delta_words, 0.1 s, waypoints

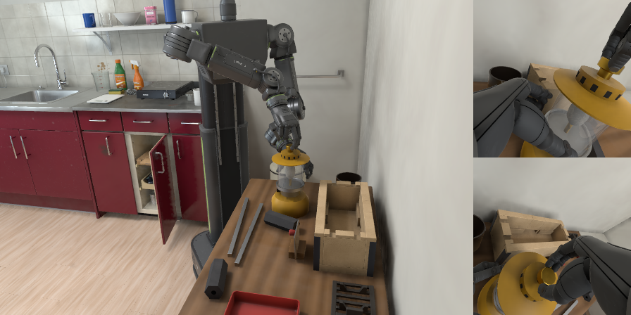R 142 398 1084, 0 100 0, 42 0 -91, 26, tips 13 22 104, 19 60 106, 6 61 105, -8 36 47, -18 35 43. L 156 503 1114, -31 47 -83, -94 1 35, 81, tips 13 7 104, 18 -88 105, 4 -87 105, -10 -84 102, -23 -82 89. Base. Camera 624, -2 37 93, 100 5 0

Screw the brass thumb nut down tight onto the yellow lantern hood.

R left 2 up 13 tipaway 0 open 18t500488500i500510500m500510500r500499502l500500502 L right 14 up 10 away 26 tipaway 0t500503499i500499500m500497500r499494500l500495498 B500500500
